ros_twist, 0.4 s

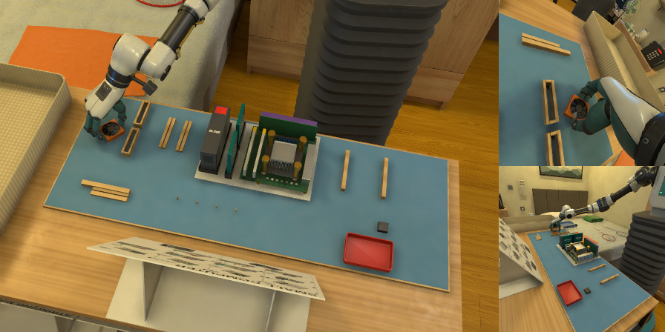R 393 -708 28, 0 -1 -100, 68 -73 0, 46, tips 15 16 124, 23 77 125, 6 77 125, -10 40 64, -21 39 58. Base. Camera 1214 -375 1113, -56 2 -83, -3 100 5

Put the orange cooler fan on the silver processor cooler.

twist: {linear: {x: 0.001, y: 0.000, z: 0.030}, angular: {x: 0.00, y: 0.00, z: 0.00}}
gripper: {position: 0.031}
thumb: {thumb_x: 0.000, thumb_y: 0.000, thumb_z: 0.000}
index: {index_x: 0.000, index_y: -0.008, index_z: 0.000}
middle: {middle_x: 0.000, middle_y: -0.005, middle_z: 0.002}
ring: {ring_x: 0.000, ring_y: 0.000, ring_z: -0.009}
little: {little_x: 0.000, little_y: 0.003, little_z: -0.004}
cmd_vel: {linear: {x: 0.000, y: 0.000}, angular: {z: 0.000}}
